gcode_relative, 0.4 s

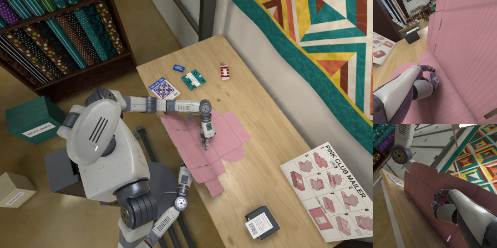R 307 -67 883, 45 58 -67, 41 54 74, 0, tips 33 78 95, 29 110 121, 5 41 64, -10 38 59, -21 38 54. L 470 42 802, -26 -6 -96, -1 100 -6, 0, tips 33 -78 94, 29 -113 120, 6 -41 64, -10 -38 59, -22 -37 55. Base. Camera 217 -314 2021, 15 37 -92, 90 -43 -2

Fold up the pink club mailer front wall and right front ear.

T1 G91 G1 X-72.1 Y-4.9 Z-48.4 A-0.7 B0.3 C3.2 S0.0
T1 M100 (little) -0.4 -0.1 0.5
T2 M100 (index) -1.0 2.8 0.3
